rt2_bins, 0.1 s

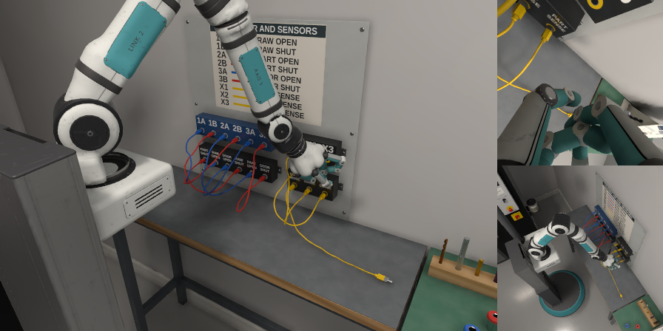R 550 -302 1120, 55 -35 -76, -33 -93 20, 20, tips 0 -12 143, -14 4 120, 15 22 108, -9 12 147, 20 7 92. Base. Camera -322 -642 1646, 73 51 -46, 55 -83 -4

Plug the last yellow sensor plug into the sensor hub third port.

0 125 118 120 127 126 113 221 128 128 128 128 128 128 128 128 128 128 128 128 128 128 128 128 128 128
